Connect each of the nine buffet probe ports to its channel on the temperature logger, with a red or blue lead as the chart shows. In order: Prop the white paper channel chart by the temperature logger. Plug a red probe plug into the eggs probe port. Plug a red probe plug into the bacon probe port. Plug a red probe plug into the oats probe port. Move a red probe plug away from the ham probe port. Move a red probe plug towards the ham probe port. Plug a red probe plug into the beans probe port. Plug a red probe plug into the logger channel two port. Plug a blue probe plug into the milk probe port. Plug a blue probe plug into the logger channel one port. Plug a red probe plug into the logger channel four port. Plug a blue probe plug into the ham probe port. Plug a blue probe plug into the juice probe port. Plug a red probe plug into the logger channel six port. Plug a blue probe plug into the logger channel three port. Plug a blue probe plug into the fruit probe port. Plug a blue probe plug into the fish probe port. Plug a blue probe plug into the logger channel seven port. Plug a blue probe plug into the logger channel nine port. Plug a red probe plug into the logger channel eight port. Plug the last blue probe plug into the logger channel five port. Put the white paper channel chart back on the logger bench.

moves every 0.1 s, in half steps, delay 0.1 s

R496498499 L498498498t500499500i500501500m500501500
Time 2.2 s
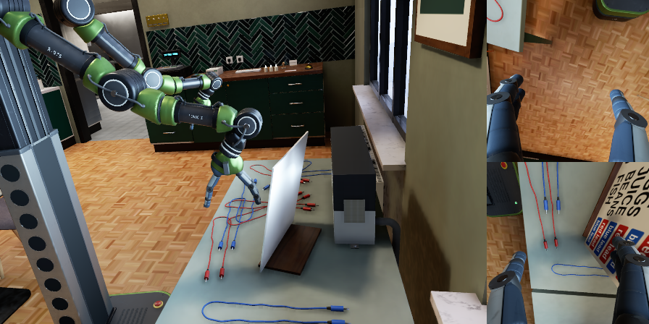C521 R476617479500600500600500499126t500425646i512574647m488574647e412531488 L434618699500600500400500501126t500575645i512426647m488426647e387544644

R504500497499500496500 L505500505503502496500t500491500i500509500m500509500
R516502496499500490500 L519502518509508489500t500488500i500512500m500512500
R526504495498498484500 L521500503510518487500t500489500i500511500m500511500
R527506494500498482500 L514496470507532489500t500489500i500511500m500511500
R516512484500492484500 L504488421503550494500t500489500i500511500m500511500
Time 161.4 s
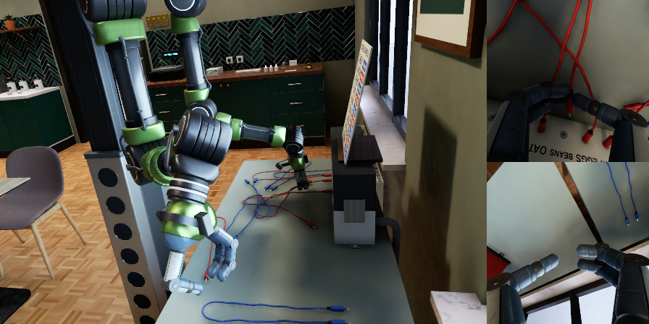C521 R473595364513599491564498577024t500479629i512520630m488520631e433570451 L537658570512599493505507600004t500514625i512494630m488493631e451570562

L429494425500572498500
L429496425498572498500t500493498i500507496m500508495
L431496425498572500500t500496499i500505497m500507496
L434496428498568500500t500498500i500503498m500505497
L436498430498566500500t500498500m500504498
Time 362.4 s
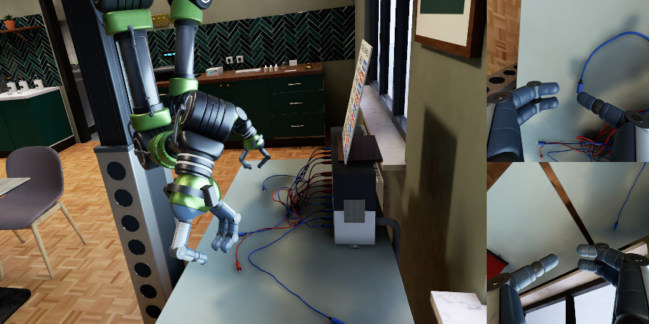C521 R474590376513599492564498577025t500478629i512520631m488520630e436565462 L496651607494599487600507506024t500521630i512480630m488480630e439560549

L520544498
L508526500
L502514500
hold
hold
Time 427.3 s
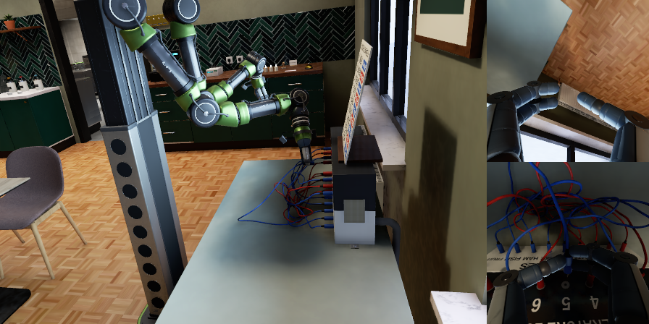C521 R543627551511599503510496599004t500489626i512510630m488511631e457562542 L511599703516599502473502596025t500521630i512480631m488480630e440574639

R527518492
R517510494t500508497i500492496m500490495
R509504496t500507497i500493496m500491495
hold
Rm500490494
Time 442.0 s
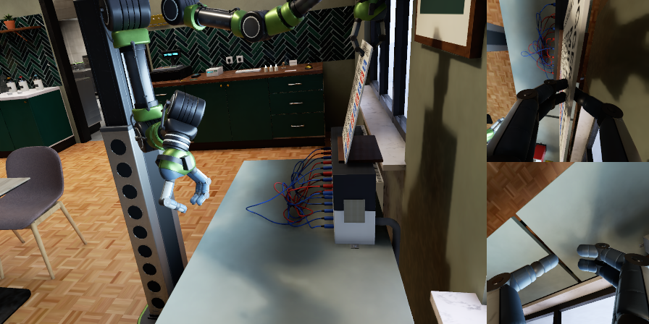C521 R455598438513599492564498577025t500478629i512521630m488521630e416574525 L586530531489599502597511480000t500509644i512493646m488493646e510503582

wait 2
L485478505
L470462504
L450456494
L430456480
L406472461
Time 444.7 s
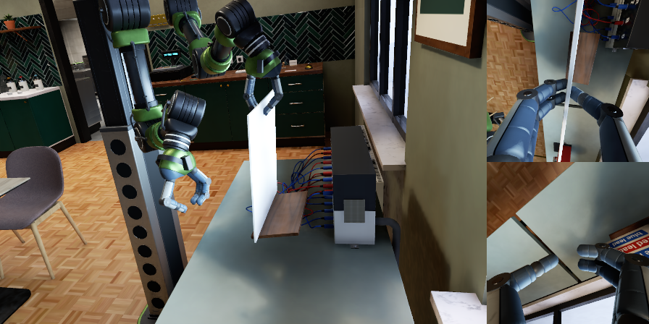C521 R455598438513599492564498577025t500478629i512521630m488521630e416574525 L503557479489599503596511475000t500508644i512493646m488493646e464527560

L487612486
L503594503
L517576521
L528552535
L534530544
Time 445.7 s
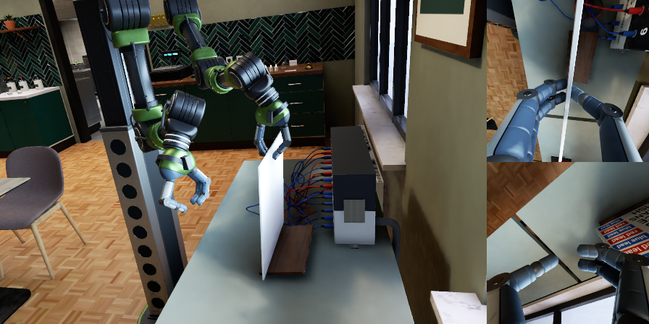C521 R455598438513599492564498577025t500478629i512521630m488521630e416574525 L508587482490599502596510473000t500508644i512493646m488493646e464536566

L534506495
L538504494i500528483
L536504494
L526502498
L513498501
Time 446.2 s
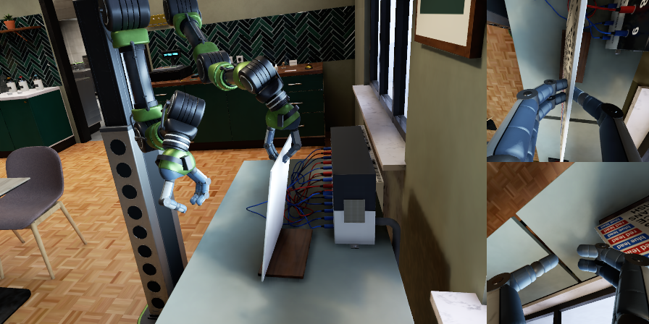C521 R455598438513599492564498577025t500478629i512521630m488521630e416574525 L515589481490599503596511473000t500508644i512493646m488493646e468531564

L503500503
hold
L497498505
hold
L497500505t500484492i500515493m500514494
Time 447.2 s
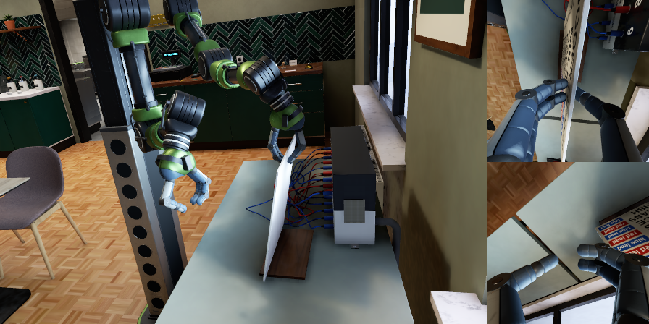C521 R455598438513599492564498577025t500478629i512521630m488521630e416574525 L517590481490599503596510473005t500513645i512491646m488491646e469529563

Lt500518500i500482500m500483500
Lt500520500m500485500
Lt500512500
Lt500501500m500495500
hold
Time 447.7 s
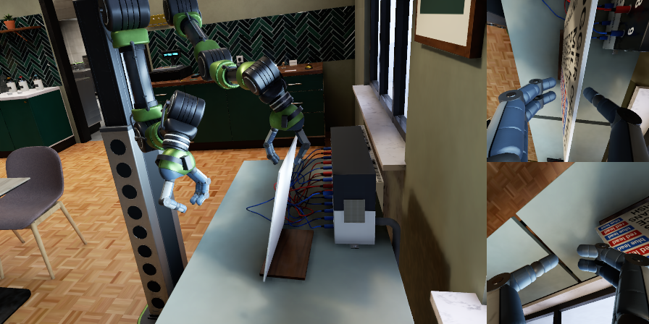C521 R455598438513599492564498577025t500478629i512521630m488521630e416574525 L516590481490599503596510473042t500532645i512473646m488474646e469529563

hold
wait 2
L498486502
L498464502
L498440502
L497424503
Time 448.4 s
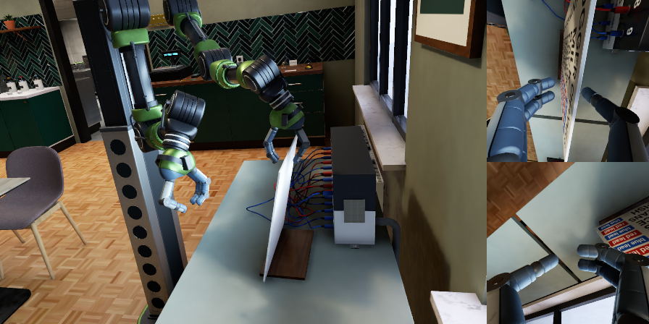C521 R455598438513599492564498577025t500478629i512521630m488521630e416574525 L516588481490599502596510473040t500529645i512473646m488472646e469529563

L497416507
L496414511
L495422532
L488442566
L483464602
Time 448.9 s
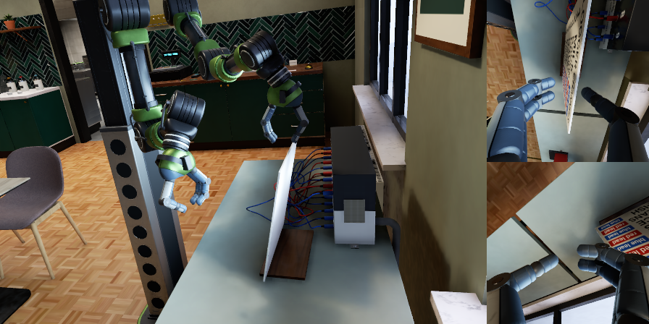C521 R455598438513599492564498577025t500478629i512521630m488521630e416574525 L516573482490600502596510473040t500529645i512473646m488472646e469530564

L482480627
L486492644
L494500655498500502500
L506506660495500503500
L517510664492500502500
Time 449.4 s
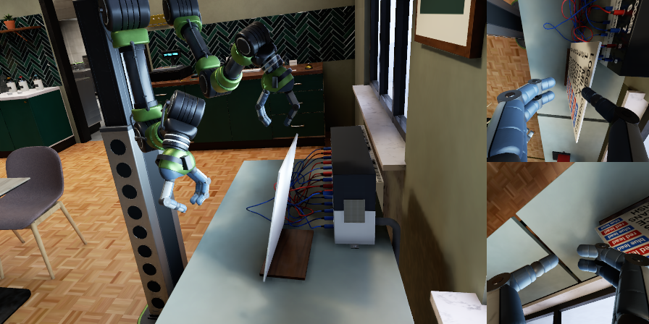C521 R455598438513599492564498577025t500478629i512521630m488521630e416574525 L514568505490600501596510473040t500529645i512473646m488472646e466548579

L521512665492500502500
L524514667492500502500
L526512666492500502500
L525512664491500504500
L525512662491500504500
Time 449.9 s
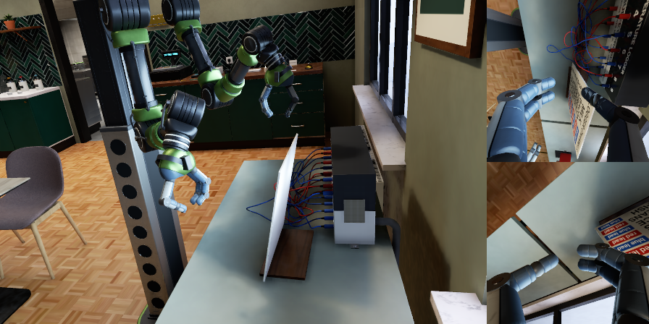C521 R455598438513599492564498577025t500478629i512521630m488521630e416574525 L518571537489599495596509472040t500529645i512473646m488472646e464563601

L524512660492500502500
L520512643492500502500
L517510615
L511506579496500501500
L506502546
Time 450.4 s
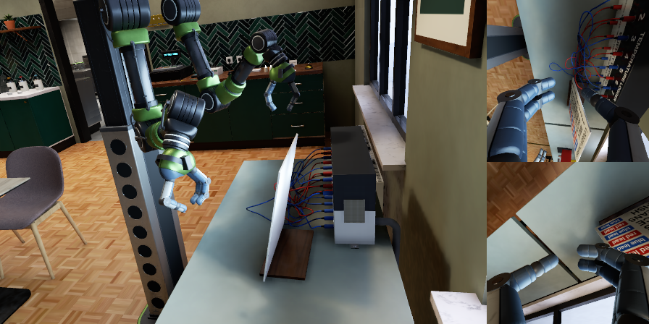C521 R455598438513599492564498577025t500478629i512521630m488521630e416574525 L523573567487599489595509472040t500529645i512473646m488472646e459570619

hold
hold
hold
hold
hold
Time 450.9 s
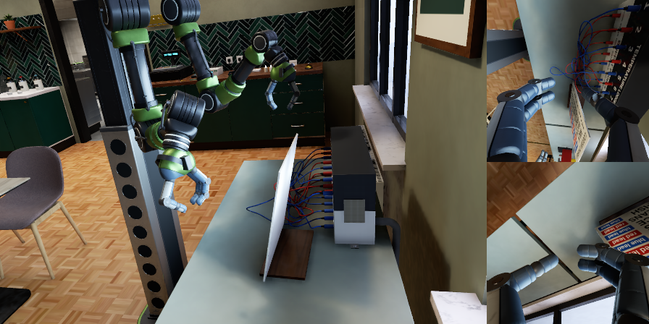C521 R455598438513599492564498577025t500478629i512521630m488521630e416574525 L524574572487598488595509471040t500529645i512473646m488472646e458570622

hold
L498500500
L500502500
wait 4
L481510514499492496500t500509500i500490500m500490500
L463524526500482490500t500513500i500486500m500487500
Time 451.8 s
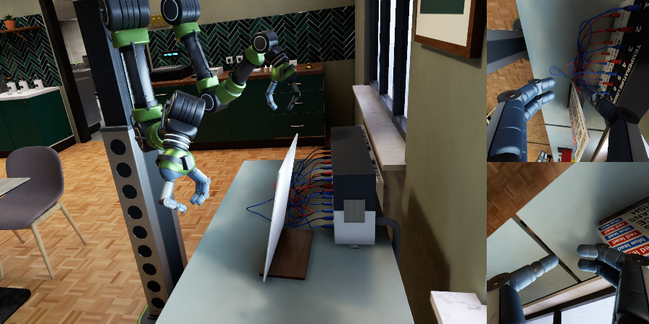C521 R455598438513599492564498577025t500478629i512521630m488521630e416574525 L524574572487598488595509472040t500530645i512472646m488472646e457571622

L441540541501470485500
L427548550500462482500i500494500
L420554556499458478500
L420554558499458478500
L433546551500464480500
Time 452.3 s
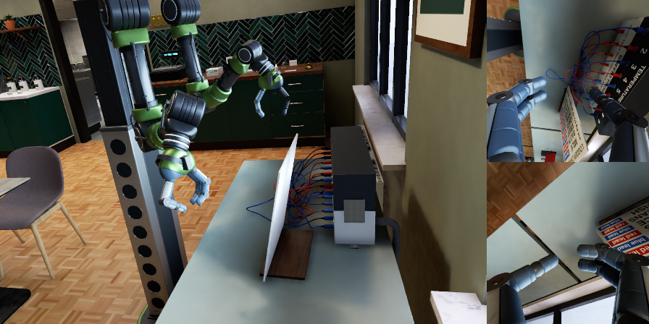C521 R455598438513599492564498577025t500478629i512521630m488521630e416574525 L514581579499599487600500491065t500542645i512460646m488460646e441574633

L449534540501472485500
L469522525500482490500
L481514514
L489508506500494498500
hold
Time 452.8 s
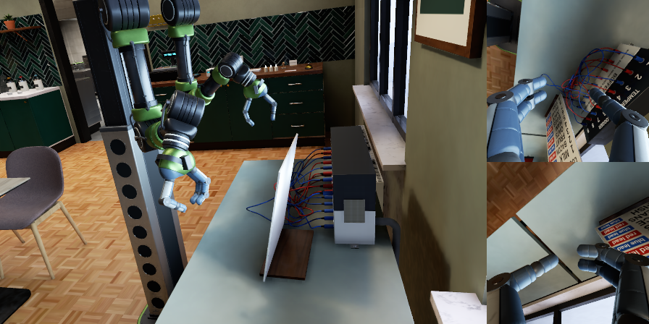C521 R455598438513599492564498577025t500478629i512521630m488521630e416574525 L505589586512599488599489510065t500542645i512460646m488460646e426573647

L497500503
hold
hold
hold
hold
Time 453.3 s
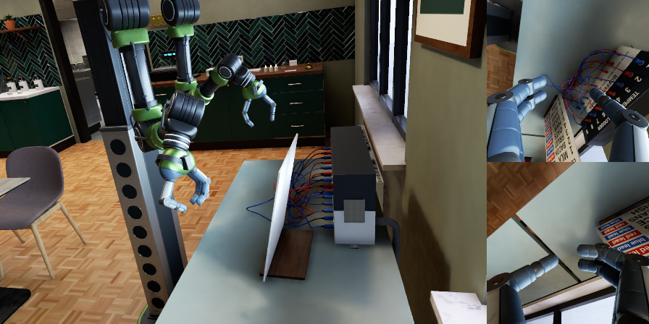C521 R455598438513599492564498577025t500478629i512521630m488521630e416574525 L504589587512599488599489511065t500542645i512460646m488460646e426573648

hold
hold
hold
hold
hold
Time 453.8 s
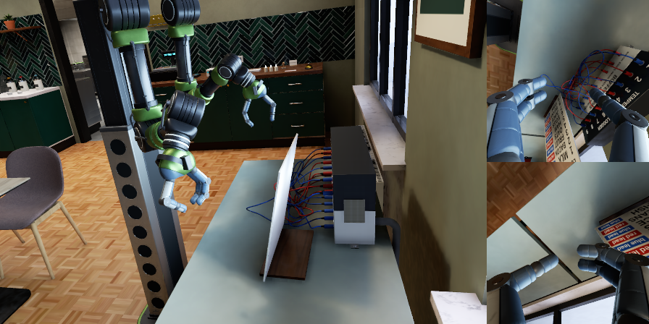C521 R455598438513599492564498577025t500478629i512521630m488521630e416574525 L504589587512599488599489511065t500542645i512460646m488460646e426573648

done
